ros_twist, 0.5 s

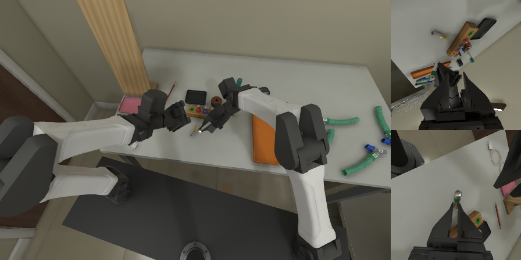R 391 97 93, -11 52 -84, 44 79 43, 11. L 377 175 154, 68 -50 -54, 72 58 37, 32. Camera 18 19 730, 49 14 -86, 28 -96 0

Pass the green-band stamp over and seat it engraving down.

right_twist: {linear: {x: 0.024, y: 0.073, z: 0.028}, angular: {x: 0.37, y: 0.53, z: -0.20}}
right_gripper: {position: 0.001}
left_twist: {linear: {x: -0.001, y: 0.000, z: 0.001}, angular: {x: 0.00, y: 0.00, z: 0.00}}
left_gripper: {position: 0.032}
